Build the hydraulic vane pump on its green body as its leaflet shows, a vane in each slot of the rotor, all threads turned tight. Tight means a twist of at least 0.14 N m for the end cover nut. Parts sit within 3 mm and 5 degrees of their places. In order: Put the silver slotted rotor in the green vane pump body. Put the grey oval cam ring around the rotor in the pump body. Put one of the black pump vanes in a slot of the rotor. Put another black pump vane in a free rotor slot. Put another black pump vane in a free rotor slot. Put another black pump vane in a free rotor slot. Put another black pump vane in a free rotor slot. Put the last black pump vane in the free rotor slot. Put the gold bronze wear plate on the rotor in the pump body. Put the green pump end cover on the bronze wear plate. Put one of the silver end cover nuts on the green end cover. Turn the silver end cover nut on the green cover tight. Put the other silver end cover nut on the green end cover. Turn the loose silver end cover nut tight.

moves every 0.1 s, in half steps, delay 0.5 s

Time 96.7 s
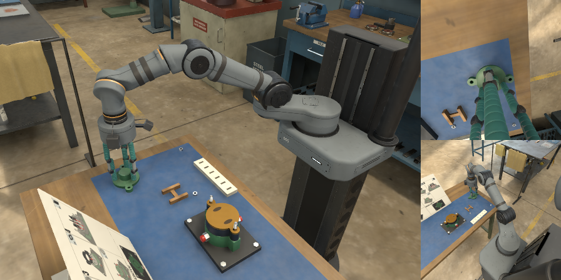C536 R436675443500600500411500545051e490588463

hold
hold
hold
hold
hold
R500498500
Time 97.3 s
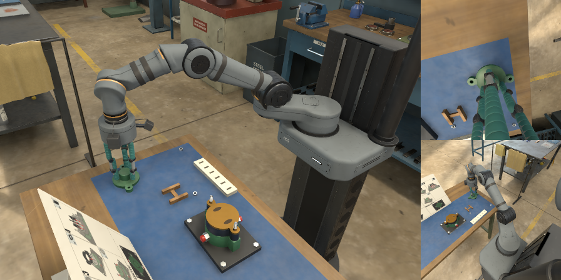C536 R436675443500600500411500545039e490588463

R500488500
R502474498
R510448490497500505500
R527430480492498510500
R550414463485496517500
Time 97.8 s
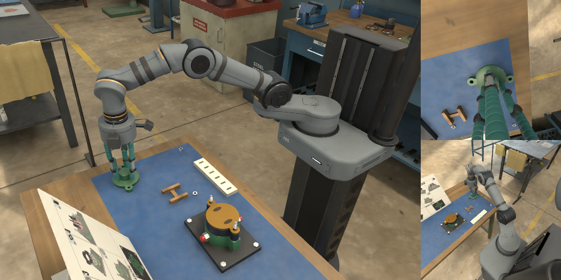C536 R436675443500600500411500545038e490588463

R569412449480494522500e600412541
R585420438479494525500
R591432434480494521500
R594442432485492515500
R594450430490492512500
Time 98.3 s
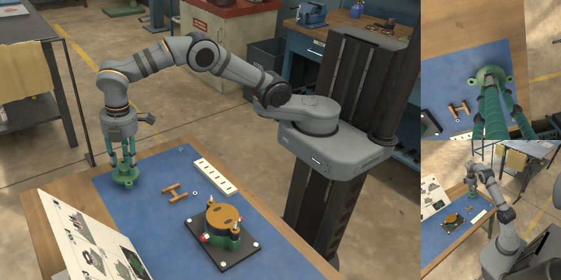C536 R439664440494600496411497545038e500576466

R597458427495492507500
R601462426500492500500
R601470426507492494500
R602476428512492489500
R604484428517492482500
